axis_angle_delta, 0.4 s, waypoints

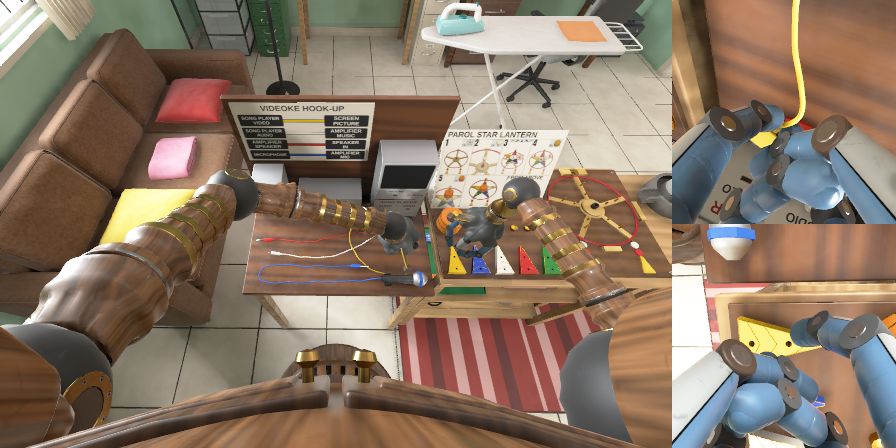R 509 -398 139, -7 24 -97, 67 -71 -22, 0, tips 0 21 147, 20 0 179, 0 -25 105, -20 1 179. L 566 -241 65, 29 -31 -91, -76 51 -41, 0, tips 0 -21 147, 11 -3 181, 0 25 105, -10 -3 180. Base. Head 0 60. Camera 104 -4 1008, 49 0 -87, 0 -100 0

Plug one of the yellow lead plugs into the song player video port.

right position: -2.2 -4.9 1.6; rotation: -0.38 -0.65 0.66 16.3; thumb: 0.0 0.7 -1.1; index: 0.0 0.0 0.0; middle: 0.0 -0.1 0.9; ring: 0.0 0.0 0.0
left position: 1.3 -1.0 0.1; rotation: 0.00 -0.03 1.00 17.0; thumb: 0.0 -0.7 -1.0; index: -1.1 0.0 -0.6; middle: 0.0 0.1 0.8; ring: 0.9 0.1 -0.5
base: 0.0 0.0 0.0
head: 0.2 0.0
